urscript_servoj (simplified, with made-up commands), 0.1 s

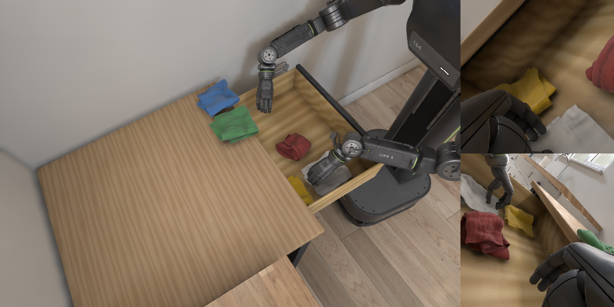R joints 19 42 -24 73 96 -58 -76, 513 -272 760, 12 21 -97, 46 86 24, 29, tips 13 19 105, 18 60 106, 3 60 105, -10 61 102, -23 62 92. L joints 10 12 -44 89 -16 -63 55, 471 52 692, 5 1 -100, -100 -6 -5, 18, tips 12 -24 104, 18 -55 105, 3 -55 105, -10 -55 102, -24 -58 92. Torso joints 734. Base. Camera 873 429 1802, -11 -48 -87, -92 38 -9
right: servoj([0.3347, 0.7266, -0.4238, 1.2709, 1.6698, -1.0078, -1.3196])
right: rq_move(163)
right: set_thumb([0.013, 0.019, 0.105])
right: set_index([0.018, 0.060, 0.106])
right: set_middle([0.003, 0.060, 0.105])
right: set_ring([-0.010, 0.061, 0.102])
right: set_little([-0.023, 0.062, 0.092])
left: servoj([0.1802, 0.2019, -0.7745, 1.5606, -0.2831, -1.0962, 0.9518])
left: rq_move(197)
left: set_thumb([0.012, -0.024, 0.104])
left: set_index([0.018, -0.055, 0.105])
left: set_middle([0.003, -0.055, 0.105])
left: set_ring([-0.010, -0.055, 0.102])
left: set_little([-0.024, -0.058, 0.092])
set_torso([0.734])
set_base([0.000, 0.000, 0.0000])

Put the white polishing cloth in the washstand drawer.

left: servoj([0.1783, 0.1922, -0.7768, 1.5108, -0.2994, -1.0537, 0.9691])
left: rq_move(196)
left: set_ring([-0.010, -0.056, 0.102])
left: set_little([-0.023, -0.059, 0.092])
